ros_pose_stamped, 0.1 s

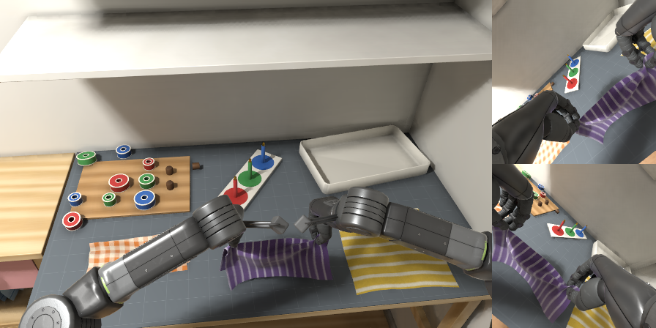R 574 -84 143, 0 0 -100, 99 15 0, 2, tips 16 39 123, 21 53 125, 4 58 124, -12 52 122, -28 90 109. L 573 103 144, 0 0 -100, -99 13 0, 0, tips 16 -48 121, 21 -61 125, 5 -59 124, -12 -58 121, -27 -70 109. Base. Camera 37 132 855, 74 -8 -67, -10 -100 1
right_pose: {position: {x: 0.5743, y: -0.0837, z: 0.1430}, orientation: {x: -0.653, y: -0.757, z: -0.001, w: 0.000}}
right_gripper: {position: 0.0016}
right_thumb: {thumb_x: 0.0160, thumb_y: 0.0390, thumb_z: 0.1227}
right_index: {index_x: 0.0208, index_y: 0.0532, index_z: 0.1249}
right_middle: {middle_x: 0.0039, middle_y: 0.0580, middle_z: 0.1242}
right_ring: {ring_x: -0.0124, ring_y: 0.0515, ring_z: 0.1219}
right_little: {little_x: -0.0280, little_y: 0.0900, little_z: 0.1090}
left_pose: {position: {x: 0.5734, y: 0.1032, z: 0.1435}, orientation: {x: 0.660, y: -0.752, z: -0.001, w: 0.001}}
left_gripper: {position: 0.0000}
left_thumb: {thumb_x: 0.0160, thumb_y: -0.0481, thumb_z: 0.1211}
left_index: {index_x: 0.0211, index_y: -0.0607, index_z: 0.1249}
left_middle: {middle_x: 0.0045, middle_y: -0.0586, middle_z: 0.1236}
left_ring: {ring_x: -0.0121, ring_y: -0.0576, ring_z: 0.1214}
left_little: {little_x: -0.0272, little_y: -0.0695, little_z: 0.1090}
base: {forward: 0.0000, left: 0.0000, turn_left: 0.000}

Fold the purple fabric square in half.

right_pose: {position: {x: 0.5692, y: -0.0840, z: 0.1489}, orientation: {x: -0.653, y: -0.757, z: 0.000, w: 0.001}}
right_gripper: {position: 0.0000}
right_thumb: {thumb_x: 0.0162, thumb_y: 0.0470, thumb_z: 0.1197}
right_index: {index_x: 0.0207, index_y: 0.0465, index_z: 0.1226}
right_middle: {middle_x: 0.0039, middle_y: 0.0579, middle_z: 0.1239}
right_ring: {ring_x: -0.0125, ring_y: 0.0515, ring_z: 0.1219}
right_little: {little_x: -0.0276, little_y: 0.0901, little_z: 0.1090}
left_pose: {position: {x: 0.5692, y: 0.1028, z: 0.1494}, orientation: {x: 0.660, y: -0.752, z: -0.001, w: 0.001}}
left_thumb: {thumb_x: 0.0162, thumb_y: -0.0528, thumb_z: 0.1192}
left_index: {index_x: 0.0208, index_y: -0.0560, index_z: 0.1235}
left_middle: {middle_x: 0.0045, middle_y: -0.0583, middle_z: 0.1235}
left_ring: {ring_x: -0.0122, ring_y: -0.0583, ring_z: 0.1214}
left_little: {little_x: -0.0270, little_y: -0.0695, little_z: 0.1090}
